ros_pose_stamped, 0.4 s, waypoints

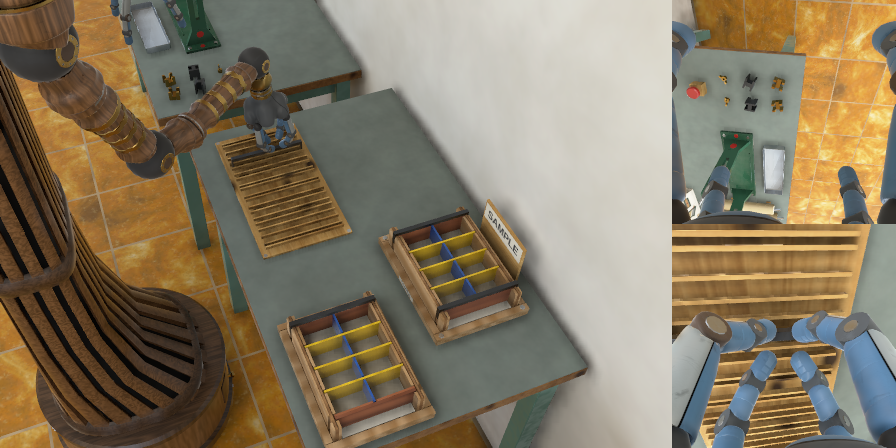R 568 160 63, 14 0 -99, 72 -69 10, 29, tips 0 -24 179, 24 0 178, 0 24 178, -24 0 179. L 324 559 281, 8 -1 -100, -65 -76 -4, 195, tips 0 110 179, 110 0 179, 0 -110 179, -110 0 179. Base. Camera 183 -1350 1487, 23 61 -76, 94 -35 0
right_pose: {position: {x: 0.5684, y: 0.1599, z: 0.0633}, orientation: {x: 0.918, y: 0.392, z: 0.062, w: 0.027}}
right_gripper: {position: 0.0287}
right_thumb: {thumb_x: 0.0000, thumb_y: -0.0242, thumb_z: 0.1792}
right_index: {index_x: 0.0244, index_y: 0.0000, index_z: 0.1784}
right_middle: {middle_x: -0.0004, middle_y: 0.0240, middle_z: 0.1783}
right_ring: {ring_x: -0.0244, ring_y: -0.0001, ring_z: 0.1790}
left_pose: {position: {x: 0.3239, y: 0.5586, z: 0.2807}, orientation: {x: -0.936, y: 0.349, z: -0.038, w: 0.009}}
left_gripper: {position: 0.1954}
left_thumb: {thumb_x: 0.0000, thumb_y: 0.1097, thumb_z: 0.1788}
left_index: {index_x: 0.1098, index_y: 0.0000, index_z: 0.1788}
left_middle: {middle_x: 0.0000, middle_y: -0.1098, middle_z: 0.1788}
left_ring: {ring_x: -0.1098, ring_y: 0.0000, ring_z: 0.1788}
base: {forward: 0.0000, left: 0.0000, turn_left: 0.000}

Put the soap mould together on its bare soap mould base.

right_pose: {position: {x: 0.5684, y: 0.1599, z: 0.0423}, orientation: {x: 0.917, y: 0.392, z: 0.064, w: 0.027}}
right_gripper: {position: 0.0188}
right_thumb: {thumb_x: 0.0000, thumb_y: -0.0182, thumb_z: 0.1792}
right_index: {index_x: 0.0194, index_y: 0.0000, index_z: 0.1787}
right_middle: {middle_x: -0.0004, middle_y: 0.0200, middle_z: 0.1793}
right_ring: {ring_x: -0.0181, ring_y: -0.0001, ring_z: 0.1791}
left_pose: {position: {x: 0.3238, y: 0.5586, z: 0.2807}, orientation: {x: -0.936, y: 0.349, z: -0.038, w: 0.010}}
base: {forward: 0.0001, left: 0.0001, turn_left: 0.000}
